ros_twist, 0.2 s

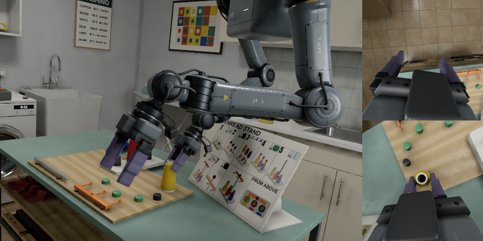R 236 -91 902, 52 22 -82, 39 -92 0, 40. L 427 333 1037, 44 18 -88, 39 -92 0, 94. Base. Camera 419 979 1280, -18 -97 -19, -98 16 10

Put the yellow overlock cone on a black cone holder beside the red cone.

right_twist: {linear: {x: 0.003, y: -0.006, z: 0.055}, angular: {x: 0.00, y: 0.00, z: 0.00}}
right_gripper: {position: 0.001}
left_twist: {linear: {x: 0.000, y: 0.000, z: 0.000}, angular: {x: 0.00, y: 0.00, z: 0.00}}
left_gripper: {position: 0.094}
cmd_vel: {linear: {x: 0.000, y: 0.000}, angular: {z: 0.00}}
